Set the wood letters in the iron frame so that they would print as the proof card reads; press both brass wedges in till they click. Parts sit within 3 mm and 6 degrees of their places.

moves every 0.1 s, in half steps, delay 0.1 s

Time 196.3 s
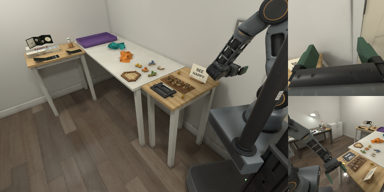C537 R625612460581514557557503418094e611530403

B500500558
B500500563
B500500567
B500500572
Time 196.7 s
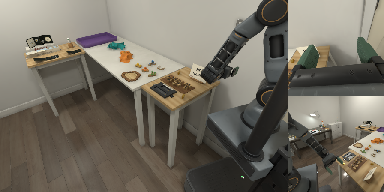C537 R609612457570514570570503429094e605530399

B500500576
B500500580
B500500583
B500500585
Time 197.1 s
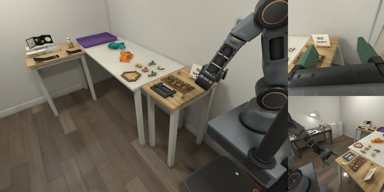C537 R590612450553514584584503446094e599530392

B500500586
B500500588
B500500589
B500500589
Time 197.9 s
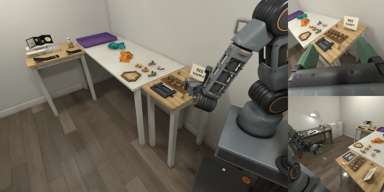C537 R557612420505514599600503494094e593530374

B500500580
B500500577
B500500573
B500500569
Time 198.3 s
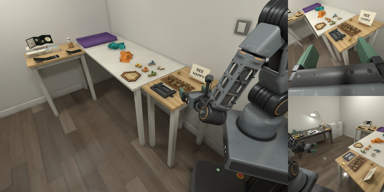C537 R548612401483514597598503517094e593530365

B500500564
B500500560
B500500554
B500500548
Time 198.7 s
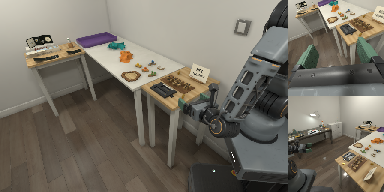C537 R544612385465514593594503535094e595530358

B500500542
B500500536
B500500529
B500500522
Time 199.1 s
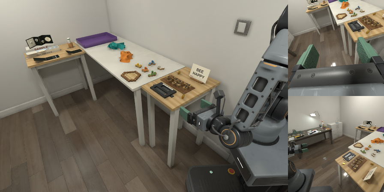C537 R543612375454514588589503546094e597530354

R499500502 B500500515
B500500509
hold
hold
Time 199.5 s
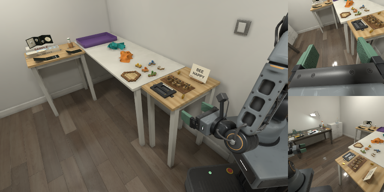C537 R543612371451514586587503549094e597530353

hold
B501500500
B504500498
B510500496
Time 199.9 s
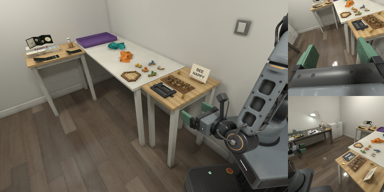C537 R542612371451514586587503549094e597530353

B516500493
B522500491
B528500489
B533500487
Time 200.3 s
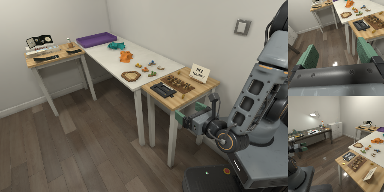C537 R534612373452514587588503548094e587530354

B538499485
B543499483
B548499482
B552499482
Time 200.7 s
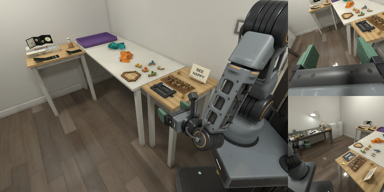C537 R516612377457514589590503543094e569530355

B556499479
B560499478
B564499476
B567498474
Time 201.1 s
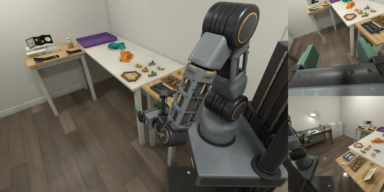C537 R492612383463514592593503537094e543530358

R500500502 B569498473
B571498474
B574498474
B575498472
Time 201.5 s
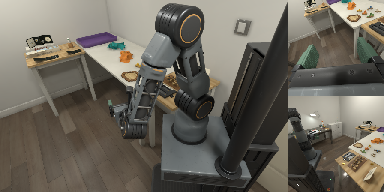C537 R463612393470514594595503530094e513530364

B576498472
B577498472
B577498471
B576498471
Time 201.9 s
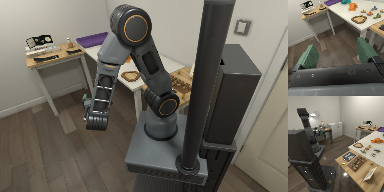C537 R433612406478514597598503522094e480530373

B576498472
B574498472
B573498473
B571498474
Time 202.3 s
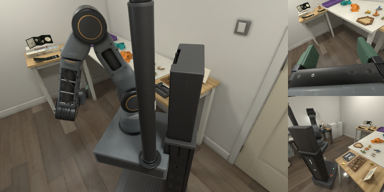C537 R406612422486514598599503513094e450530385

B568498475
B565498476
B562498477
B559498479
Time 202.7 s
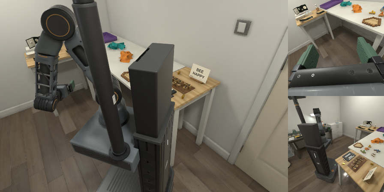C537 R382612437494514599600503506094e423530397

B554499481
B550499483
B545499484
R500500498 B541499484
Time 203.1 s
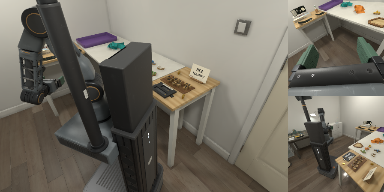C537 R365612450499514599600503500094e403530408

B536499488
B531499489
B525499491
B519499494
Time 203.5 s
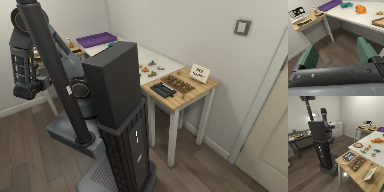C537 R354612459503514599600503497094e391530415

B513500496
B508500497
hold
hold
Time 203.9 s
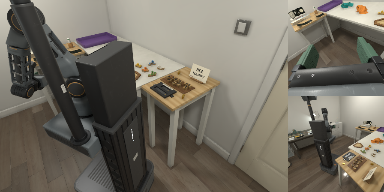C537 R351612461503514599600503496094e388530417

hold
B500500500 E495500
E476502
E445504
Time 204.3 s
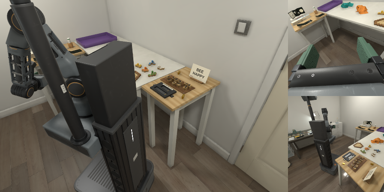C537 R351612461503514599600503496094e388530417

E410507
E381510
E364511
E362511
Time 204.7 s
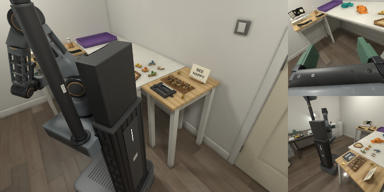C537 R351612461503514599600503496094e388530417

E375510
E402508
E438505
hold
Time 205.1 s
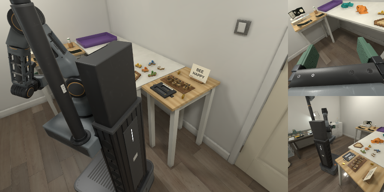C537 R351612461503514599600503496094e388530417

hold
hold
hold
hold
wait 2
